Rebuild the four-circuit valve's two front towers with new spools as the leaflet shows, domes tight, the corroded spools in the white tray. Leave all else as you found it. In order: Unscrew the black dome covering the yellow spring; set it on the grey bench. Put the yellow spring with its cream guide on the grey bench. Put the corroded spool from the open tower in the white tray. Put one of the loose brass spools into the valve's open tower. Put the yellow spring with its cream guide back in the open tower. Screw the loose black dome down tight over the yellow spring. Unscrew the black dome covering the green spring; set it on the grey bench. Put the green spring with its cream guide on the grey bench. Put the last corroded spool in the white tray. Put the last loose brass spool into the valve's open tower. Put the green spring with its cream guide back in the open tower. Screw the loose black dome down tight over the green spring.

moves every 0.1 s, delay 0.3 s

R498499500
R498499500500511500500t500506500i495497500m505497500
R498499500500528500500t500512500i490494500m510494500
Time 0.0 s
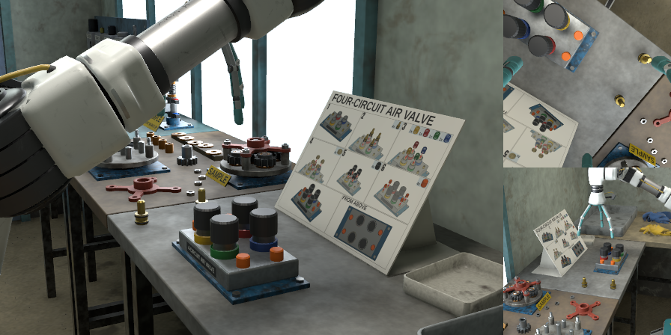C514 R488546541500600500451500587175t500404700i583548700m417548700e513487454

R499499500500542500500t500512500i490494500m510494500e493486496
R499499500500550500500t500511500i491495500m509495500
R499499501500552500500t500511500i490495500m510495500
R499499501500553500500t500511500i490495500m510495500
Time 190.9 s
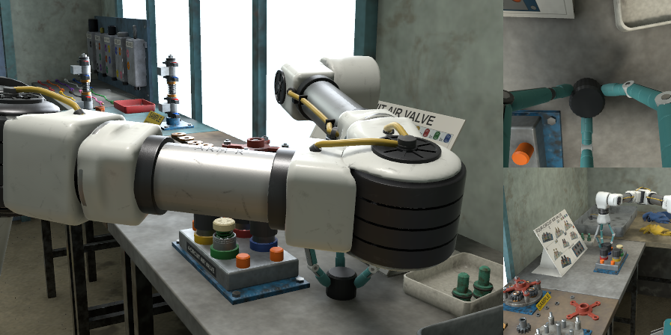C514 R539598474500600500494500400039t500474699i522514699m477513699e535538383

R498456500
R497445501499499500500
R496441501499495500500
R492444503499491500500
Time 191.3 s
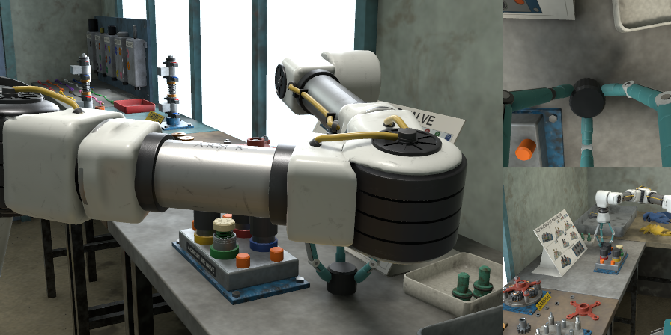C514 R539593474500600500494500400039t500474699i522514699m478513699e535534384

R484455506500489500500
R475467509500488500500
R463480513500486500500e502487514
R453489517500484500500e503491519
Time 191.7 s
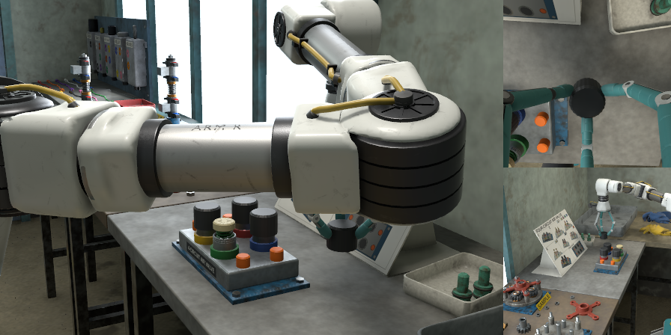C514 R537575475500600500500500400039t500474699i522514699m478513699e535526387

R444496520500482500500e503492524
R440498522500481500500
R438499523500480501500
R438499522500480501500
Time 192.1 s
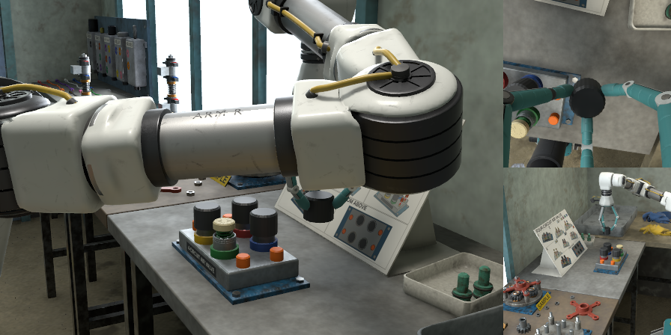C514 R525568479501600500517500401039t500474699i522514699m478513699e536522394

R444502520500482501500
R452505517500485500500
R465511512500488500500e501504521
R479515507500492501500e501508510
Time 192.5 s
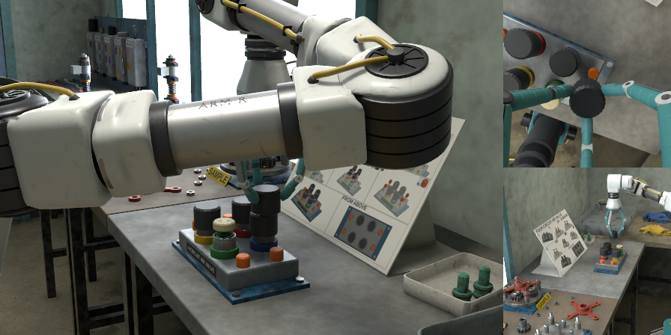C514 R505568487500600500539500408039t500474699i522514699m478513699e537520407

R490512503500495501500
hold
hold
hold
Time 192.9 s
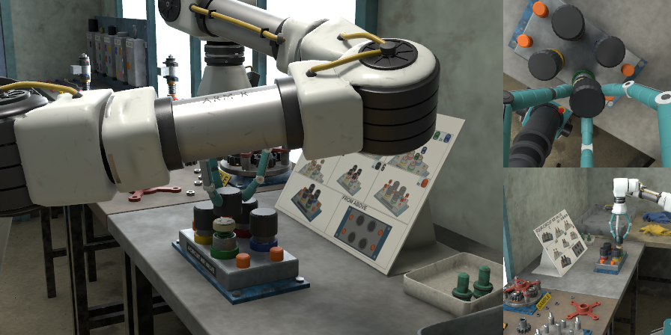C514 R494572490500600500551500414039t500474699i522514699m478513699e537521413

hold
R498504501
R498508501
R498512500
R499513500
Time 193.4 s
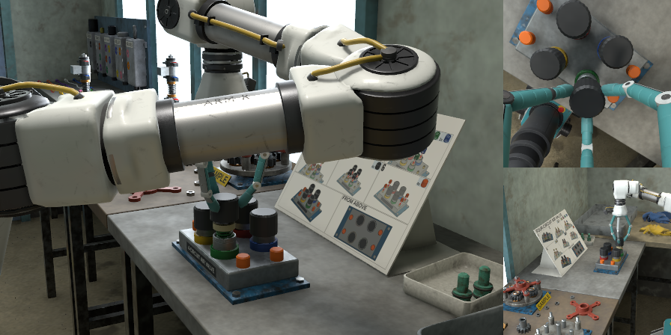C514 R494573491500600500552500415039t500474699i522514699m478513699e537522413

R499513500
R499511500
R498509500
R498506501500504500500
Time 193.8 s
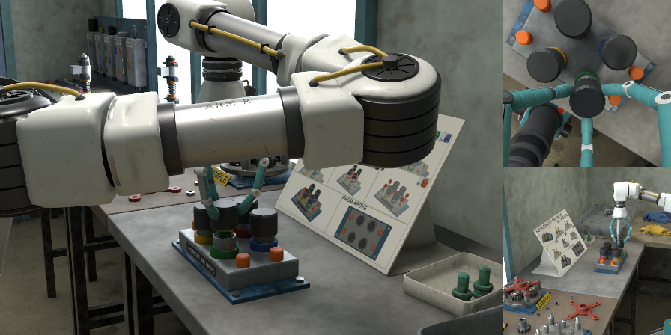C514 R494577491500600500552500415039t500474699i522514699m478513699e538525413

R498504501500522500500
R499502501500543500500e499492495
R499500500500559499500
R499500500500566500500
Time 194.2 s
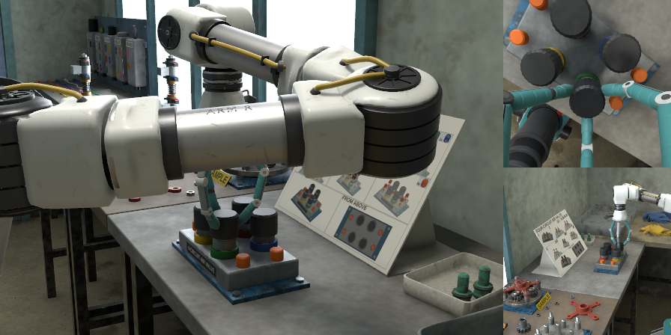C514 R494581491500600500549500413039t500474699i522514699m478513699e538526413

R499500501500568500500
R499500500500569500500e498487495
R499500500500569500500
R499500500500569500500
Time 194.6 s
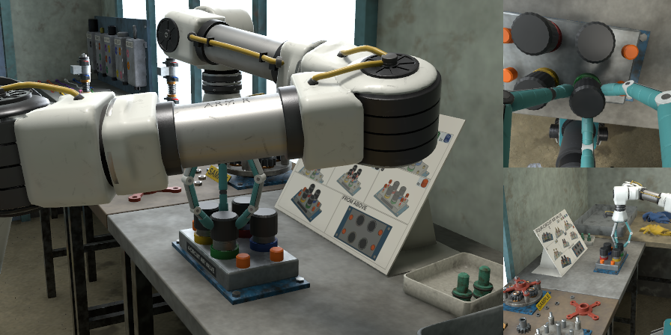C514 R494581491500600500486500401039t500474699i523513699m478513699e537522412

R499500500500569500500e497486495
R499500501500569500500
R498500500500569500500
R498500500500569500500e497486495
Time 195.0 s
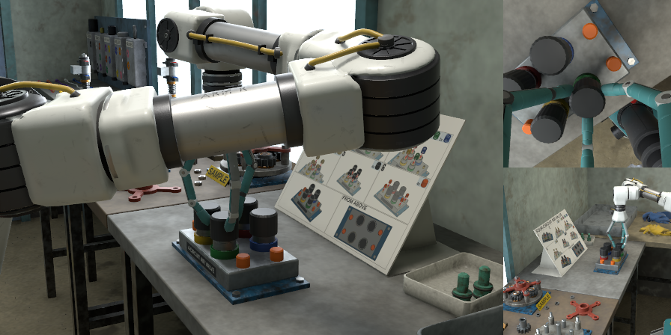C514 R494581491500600500420500441039t500474699i523513699m478513699e537517411

R499500500500569500500
R498500500500569500500
R499500500500569500500t500515496i478489493m519487493e496486495
R498500500500569500500
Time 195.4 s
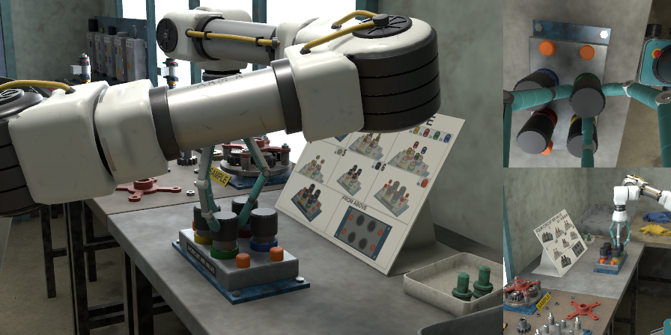C514 R494581491500600500401500516039t500474699i523513699m478513699e536512410

R498500501500569500500
R498500501500569500500e496486496
R499500501500569500500
R499500500500569500500
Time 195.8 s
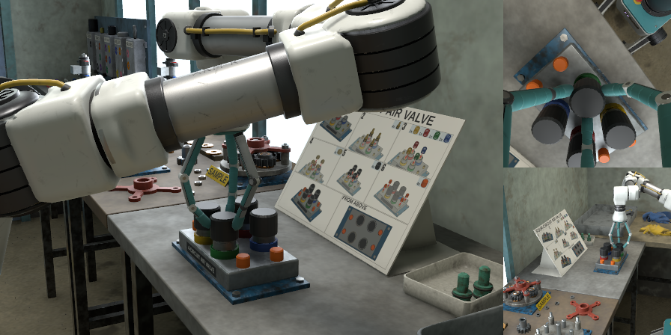C514 R494581490500600500443500582039t500474699i522514699m478513699e534507409

R499500500500569500500e494485496
R499500501500569500500
R498500501500569500500
R498500501500569500500e493482495
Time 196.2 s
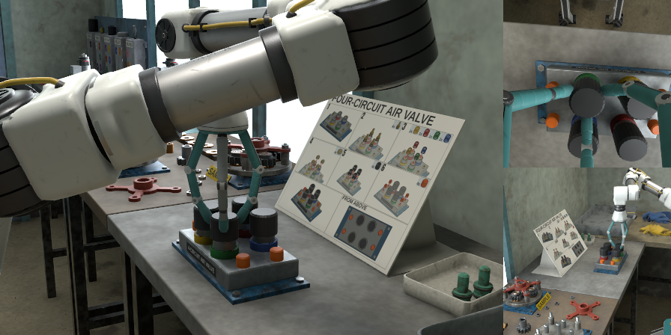C514 R494581490500600500519500598039t500474699i522514699m478513699e533501408

R498500500500569500500
R498500501500569499500
R499500501500569499500i480487493
R499500500500569500500e492484497
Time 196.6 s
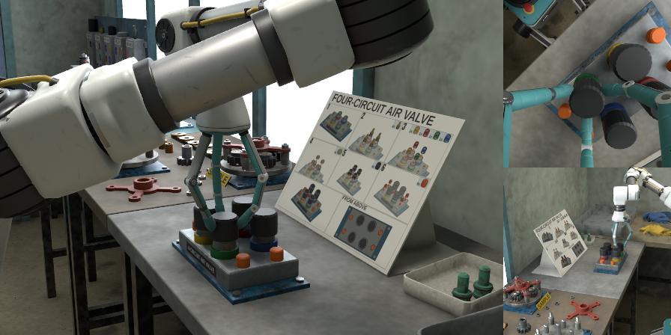C514 R494581491500600500584501554039t500474699i522514699m477513699e530495408

R499500501500569500500
R499500501500565500500
R498500501500546499500
R498500501500525499500
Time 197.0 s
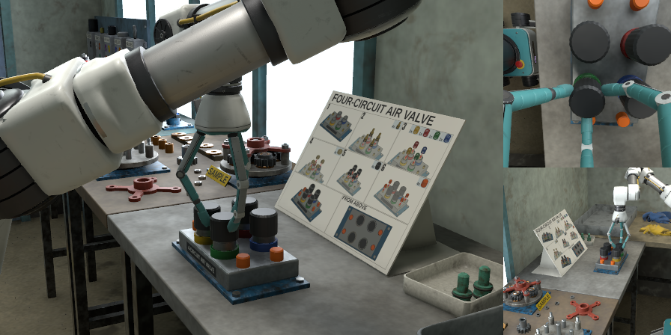C514 R494581490500600500597500478039t500474699i522513699m478513699e527489408

hold
R499500501500503500500
hold
hold
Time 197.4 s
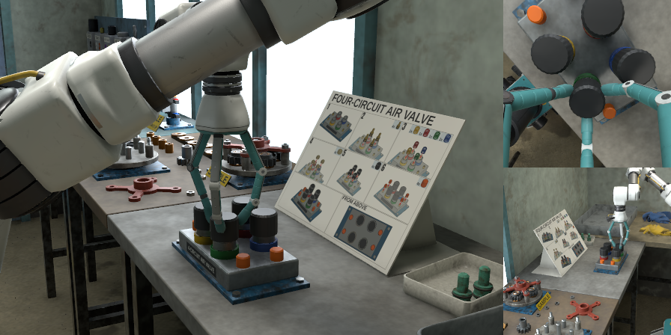C514 R494581491500600500575500434039t500474699i522513699m478513699e525486408

R499500500500498500500t500508498i489494497m510493497
R499500501500497500500t500501500i500500501m501500500
R499500501500496500500t500499500i501500500m499501500
R498500500500491500500t500498500i501501500m499501500e501502498
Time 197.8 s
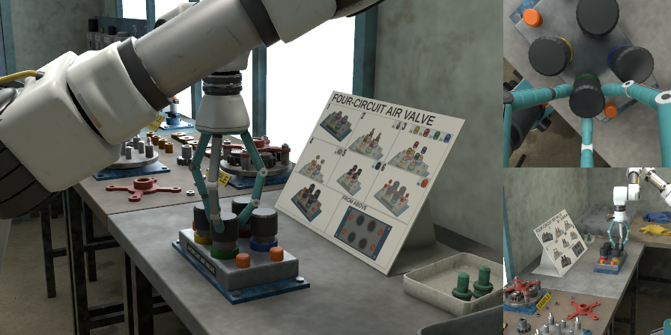C514 R494581491500600500574500432039t500474699i522513699m477513699e525486408

R498499500500474500500t500498500i502500500m499501500
R498499500500454500500t500498500i502501500m498501500
R499499501500439500500t500498500i503501500
R499499501500433500500i502501500e510519497
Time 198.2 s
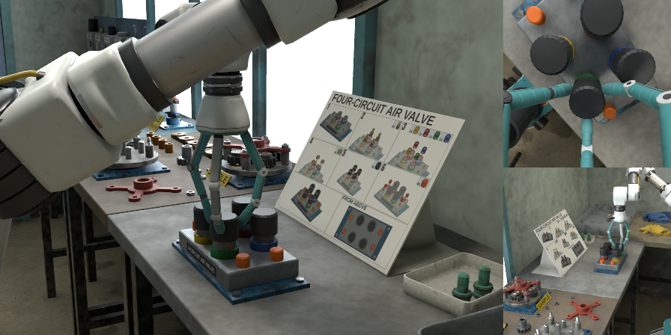C514 R494581491500600500581500442044t500472699i524515699m475514699e526486408

R499499501500432500500t500498500m498501500
R499498500500431500500i501500500
R499499500500431500500
R499499500500431500500t500499501e508519498
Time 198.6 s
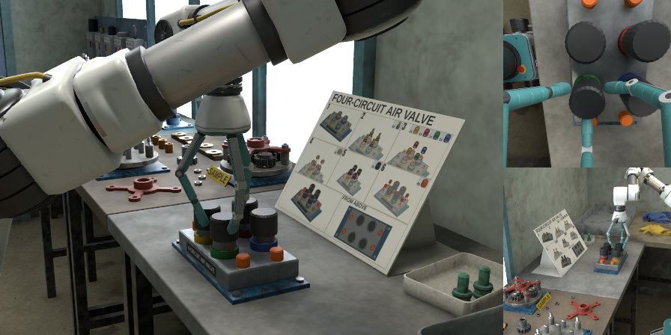C514 R494581491500600500599500511049t500469699i527516699m473515699e529492408

R499499500500431500500
R498499501500431500500
R499499500500431500500
R499499501500431500500e506518500
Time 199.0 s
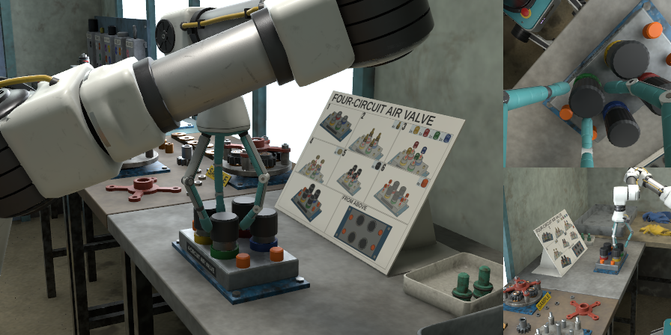C514 R494581491500600500562500579051t500468700i528516699m472516699e532499408

R499499500500431499500
R498499500500431499500
R498499500500431500500e504516501
R499500501499431500500
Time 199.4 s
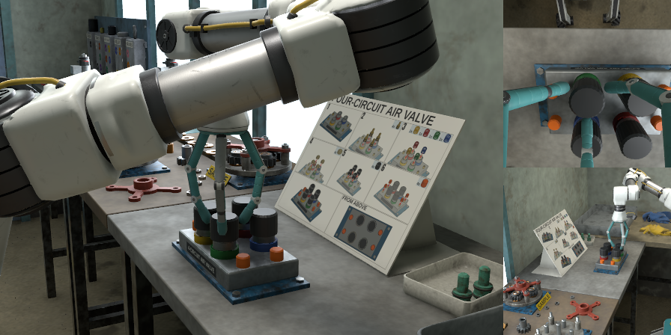C514 R494581491500600500486500599051t500468700i528516699m472516699e534505409

R499499501500431500500
R499499501500431500500
R499499500500431500500e504516499
R499499500500431499500
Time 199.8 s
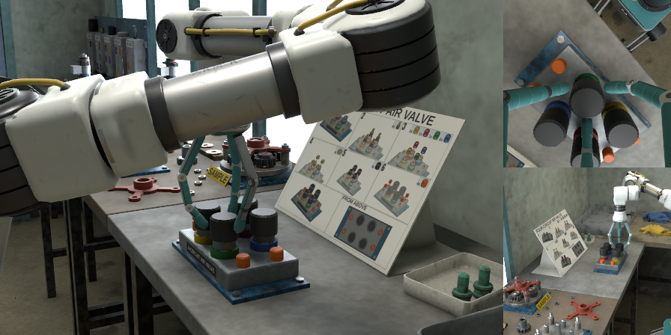C514 R494581491500600500419500559051t500468700i528516699m472516699e535510410

R498499500500431499500
R498499500500431500500
R498499500500431500500e502514501
R499499501500431500500
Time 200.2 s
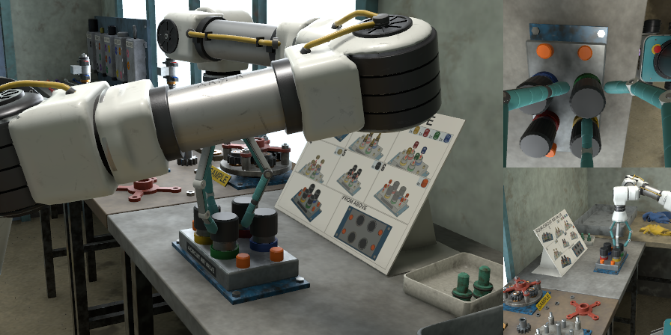C514 R494581491500600500402500483051t500468700i528516699m472516699e536515410

R499499501500431499500
R499499501500431500500
R499499500500431500500e501515502
R498499500500431500500
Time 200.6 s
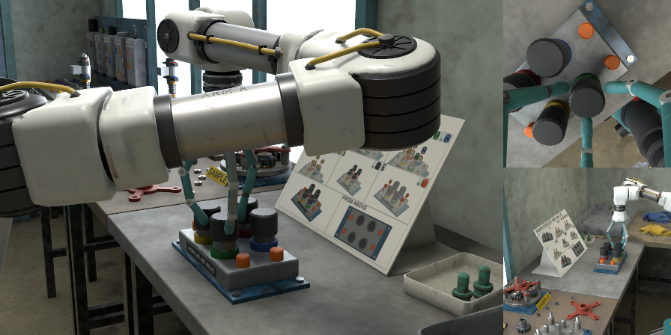C514 R494581491500600500444500417051t500468700i528516699m472516699e537520411

R498499500500431500500
R498499500500435500500
R499499501500454500500e501509499
R499499501500475499500
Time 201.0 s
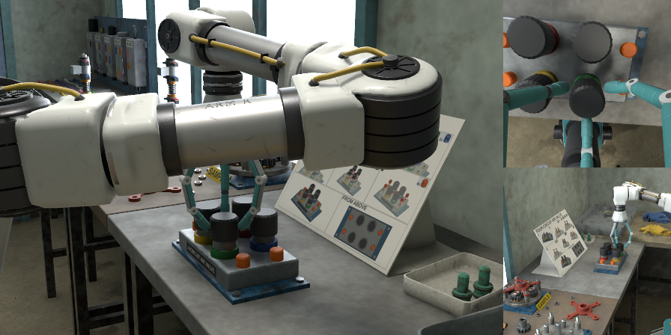C514 R494581491500600500521500402051t500468700i528516699m472516699e538525413

hold
hold
hold
hold
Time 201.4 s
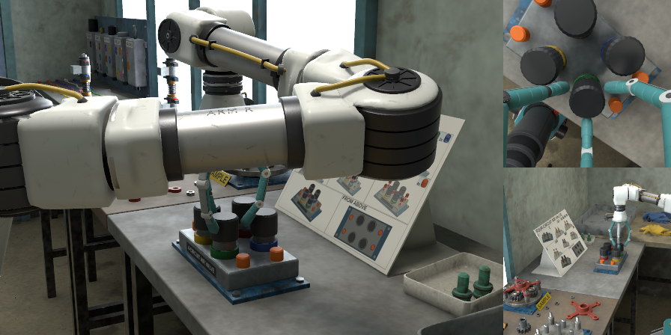C514 R494581491500600500558500418051t500468700i528516699m472516699e538527413

R499499500500501500500t500506500i496498500m504498500
R499499500500502500500
R499499500500504500500t500505500i496498500m504498500
R498499500500508500500t500503499i497498499
R498499500500526500500t500509497i490494497m510494497
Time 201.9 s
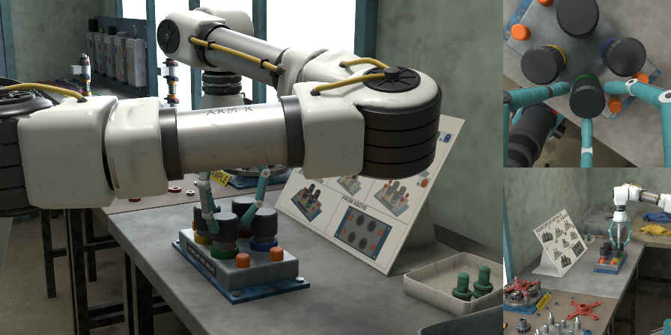C514 R494581491500600500557500418044t500472700i525514699m475514699e538527413

R499499500500545500500t500515495i482490494m518489494
R499499500500560500500t500516495i478490493m520488493
R499498500500566500500m518488494e499487493
R499498500500568500500
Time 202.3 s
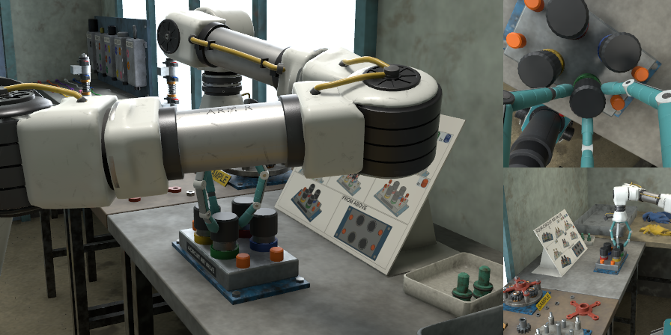C514 R494581491500600500535500406040t500475699i524512699m477514699e538526413

R498498500500569500500m519488494
R498499500500569500500e498486494
R498498500500569500500
R498498500500569500500
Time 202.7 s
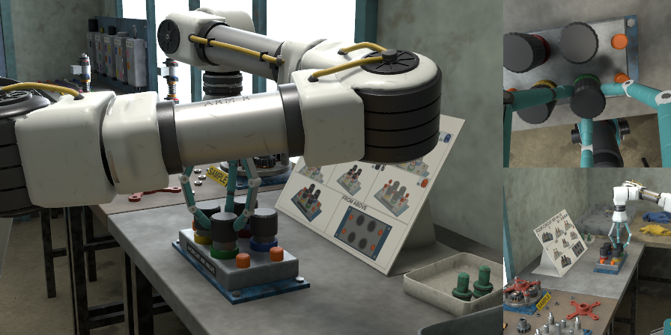C514 R494581491500600500460500408039t500475699i523513699m477513699e537521412

R498498500500569500500
R498499500500569500500e497486495
R498498501500568500500
R498498501500568500500
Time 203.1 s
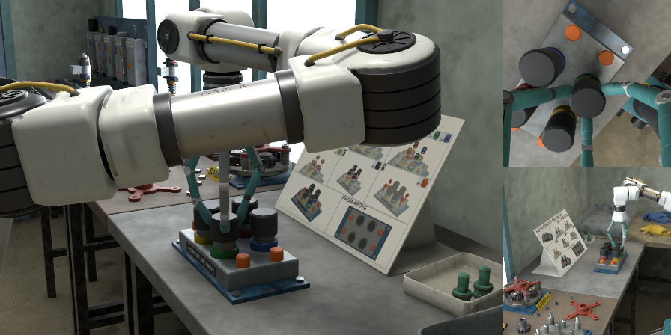C514 R494581491500600500406500465039t500475699i523512699m477513699e537517411

R498498501500569500500e496485496
R498499501500569500500
R498498501500569500500
R498498501500569500500e496484494
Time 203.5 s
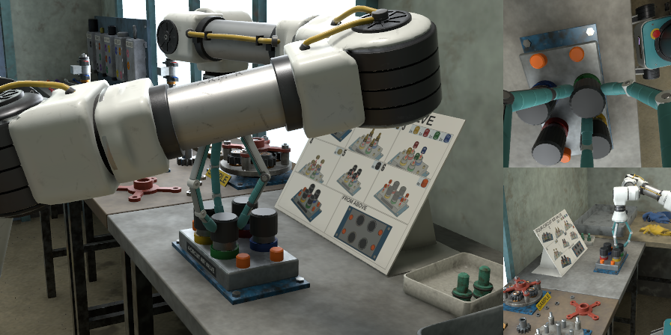C514 R494582490500600500409500542039t500475699i523512699m477513699e536511410

R499498501500569500500i479492494m519490494
R498498501500569499500
R498499501500569500500
R499498501500569500500e495485495
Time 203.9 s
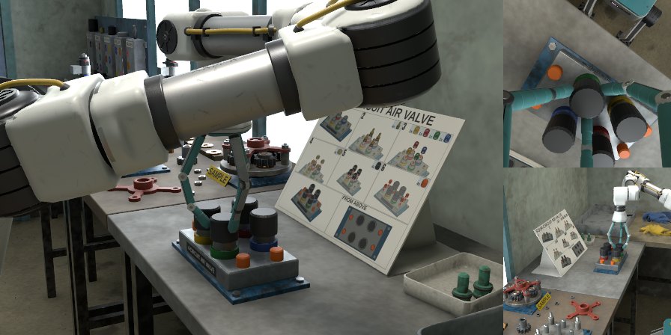C514 R494582490500600500467500595039t500475699i523512699m477513699e534506409

R499499501500569500500
R499498501500569500500
R499499501500568500500e493483496
R499498501500568500500
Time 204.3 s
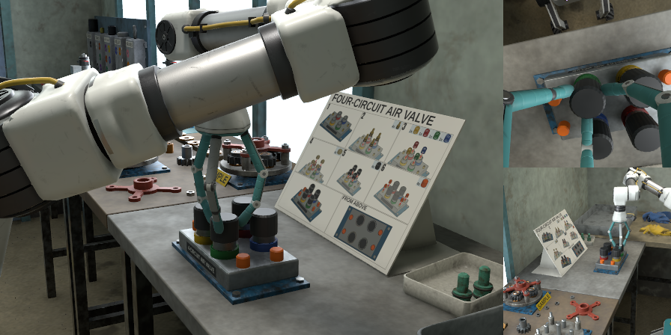C514 R494582490500600500545500589039t500475698i523513699m477513699e532500408

R499498501500569499500
R499499501500569499500
R499499501500569500500e492484498
R499498500500569500500
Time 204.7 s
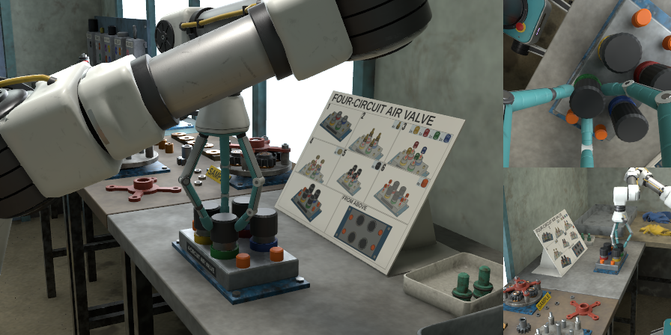C514 R494582491500600500595500530039t500475698i523513699m477513699e530494408

R499498500500565500500
R499499500500547500500
hold
hold
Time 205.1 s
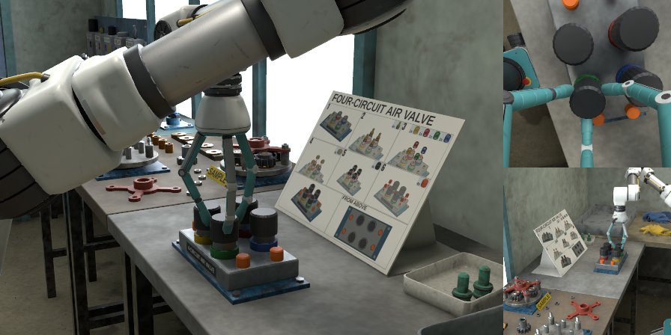C514 R494582491500600500589500454039t500475698i523513699m477513699e527488408

Rt500514497i479491493m520489493
R499498500
hold
hold
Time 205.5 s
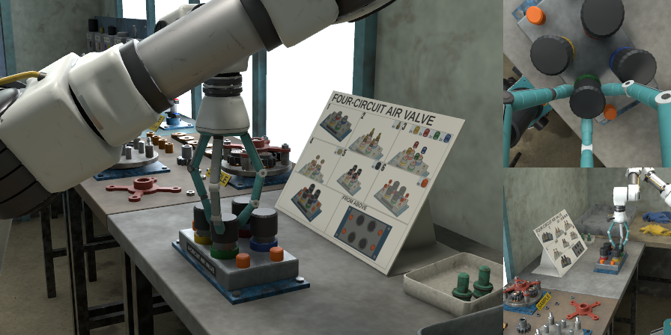C514 R494582491500600500576500435039t500475699i523513699m477513699e526487408

Rt500511497i484493495m515492495
R499499500500498499500t500504499i495498499m505497499
R499499500500497499500t500499500i501500500m499500500
R499499500500492500500t500499500i501501500m499501500
R499499500500474500500t500499500i501501500m499501500e504507497
R499499500500454500500t500498500i502501500m499502500
R498499500500440500500t500497500i503501500m498502500
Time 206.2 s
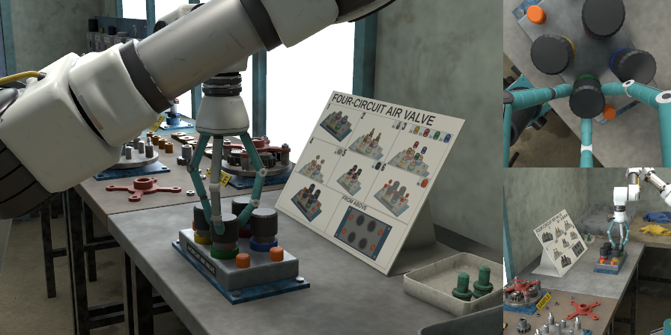C514 R494582491500600500579500438043t500473699i524514699m475513699e526487408

R498499500500434500500t500497500e510521499
R499499501500432500500i502501500
R499499501500432500500t500498500i501501500
R499498501500432500500m499500500e508519500
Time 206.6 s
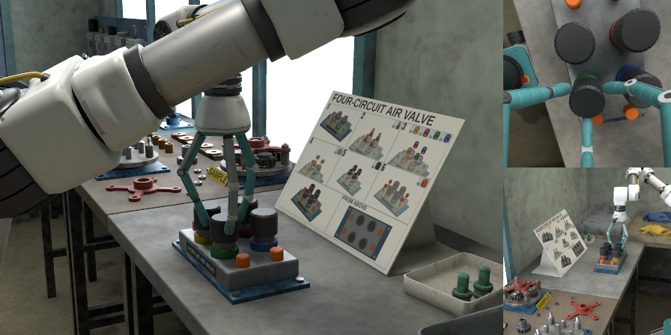C514 R494582490500600500600500494049t500470699i527515699m473516699e529492408

R499499500500432500500
R498499500500431500500e506517499
R498499500500431500500
R498499500500431499500m500501500
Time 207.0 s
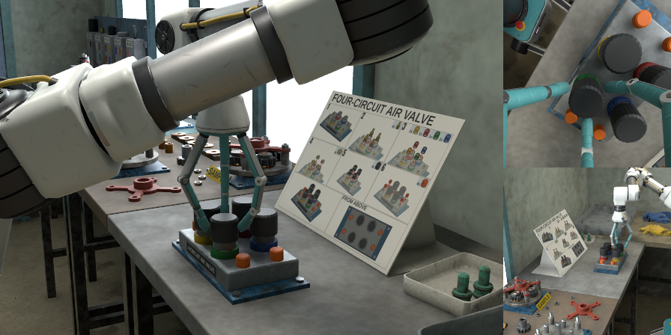C514 R494582491500600500575500567051t500468699i528516699m472516699e531498408

R499500501500432499500
R499500501499432499500e506516501
R499499501499432500500
R498498501500431500500
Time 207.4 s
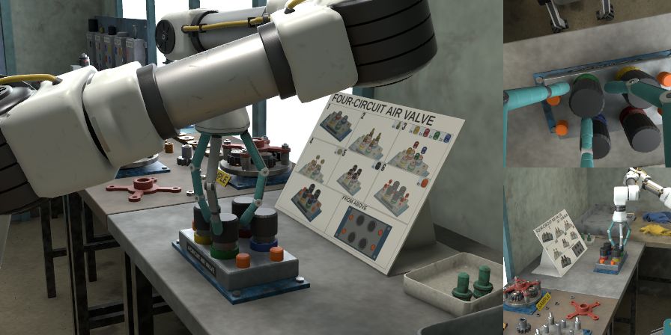C514 R494582491500600500504500600051t500468699i528516699m472516699e533504408

R499498500500431500500e504516499
R499499500500431500500
R499499500500431499500
R498500501500432500500e504516500
